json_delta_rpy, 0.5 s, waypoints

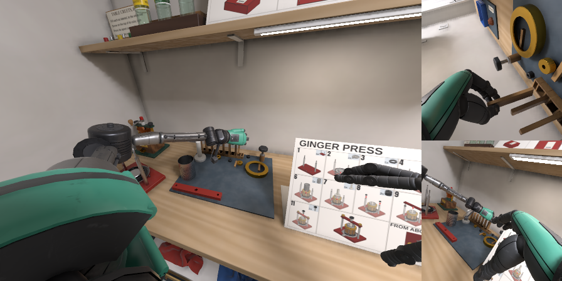R 375 1 272, -4 64 -77, 49 68 54, 96, tips 15 -12 123, 21 106 124, 4 106 125, -13 107 122, -28 104 102. L 644 433 137, 79 44 -43, -48 88 1, 3, tips 15 -37 124, 25 -54 126, 6 -55 125, -10 -41 58, -21 -41 53. Base. Head 46 26. Camera 106 66 504, 58 64 -49, 71 -70 -7

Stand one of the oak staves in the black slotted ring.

{"right": {"position": {"x": -0.1, "y": 0.1, "z": 0.0}}, "left": {"position": {"x": -74.9, "y": 34.4, "z": 12.1}, "rotation": {"roll": 2.2, "pitch": 1.8, "yaw": 16.2}, "grip": 0.00, "thumb": {"thumb_x": 1.3, "thumb_y": -14.6, "thumb_z": -5.3}, "index": {"index_x": -2.8, "index_y": 7.2, "index_z": -2.9}, "middle": {"middle_x": -0.4, "middle_y": 6.9, "middle_z": -3.2}, "ring": {"ring_x": -0.9, "ring_y": -1.6, "ring_z": -2.2}, "little": {"little_x": 0.0, "little_y": -0.9, "little_z": -1.8}}, "head": {"pan": -0.1, "tilt": -0.1}}
